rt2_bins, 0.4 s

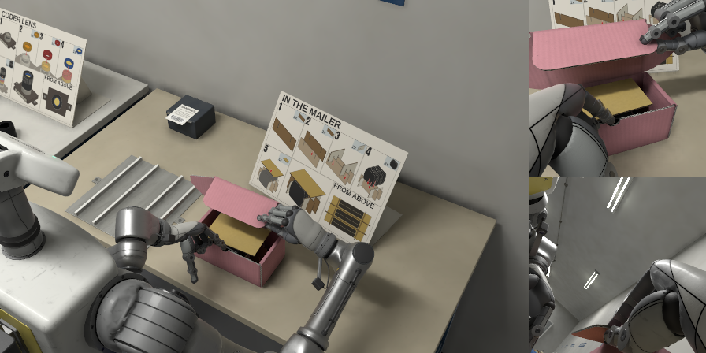R 561 -133 180, 2 97 -26, -16 26 95, 0, tips 17 44 134, 18 57 136, 7 49 67, -11 47 61. L 442 -49 94, 1 -51 -86, -100 -4 1, 71, tips 9 8 134, 17 -111 135, 7 -47 80, -11 -43 71. Base. Camera -270 -674 1257, 61 40 -68, 53 -85 -1

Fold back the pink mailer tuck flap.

0 120 128 157 147 146 125 255 128 129 128 128 129 129 128 128 128 128 128 128 128 128 128 128 128 128 81 128 128 128 127 129 128 128 128 128 128 128 128 128 128 128
